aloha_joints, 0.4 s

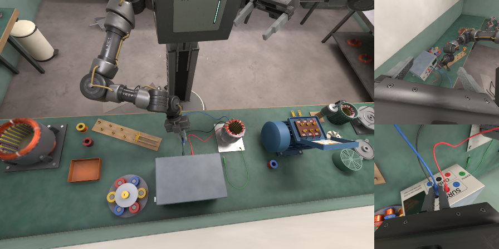R joints 59 32 -78 109 -61 -49 155, 545 -122 151, 51 24 -82, 9 94 33, 11. L joints 116 46 -56 142 -64 7 -51, 390 84 625, 43 -75 -50, -90 -33 -29, 110. Torso joints 819. Base. Camera 807 -225 946, -38 16 -91, 19 98 9
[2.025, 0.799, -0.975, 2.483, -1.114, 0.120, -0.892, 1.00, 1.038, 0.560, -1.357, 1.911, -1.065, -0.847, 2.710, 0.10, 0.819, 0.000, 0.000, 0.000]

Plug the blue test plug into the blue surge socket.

[2.027, 0.797, -0.975, 2.481, -1.115, 0.121, -0.892, 1.00, 1.024, 0.415, -1.365, 1.708, -0.859, -0.797, 2.555, 0.00, 0.819, 0.000, 0.000, 0.000]
